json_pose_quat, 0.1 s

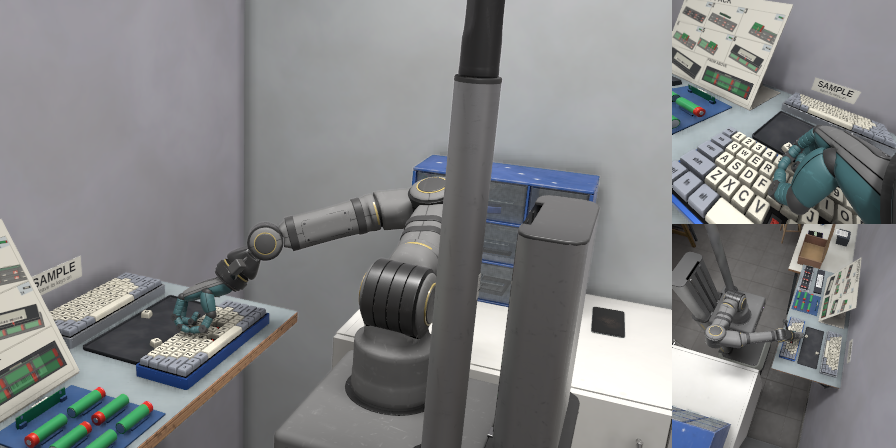R 447 -10 35, -7 50 -86, 100 8 -4, 0, tips 15 31 91, 16 43 92, 5 36 62. Base. Camera -237 980 635, 36 -88 -31, -92 -39 4
{"arm": {"position": [0.447, -0.010, 0.035], "rotation": [0.206, -0.658, -0.705, -0.166], "gripper": 0.000, "thumb": [0.015, 0.031, 0.091], "index": [0.016, 0.043, 0.092], "middle": [0.005, 0.036, 0.062]}, "base": [0.000, 0.000, 0.000]}

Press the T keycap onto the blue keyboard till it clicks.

{"arm": {"position": [0.447, -0.011, 0.031], "rotation": [0.203, -0.659, -0.705, -0.164], "thumb": [0.015, 0.035, 0.091]}}
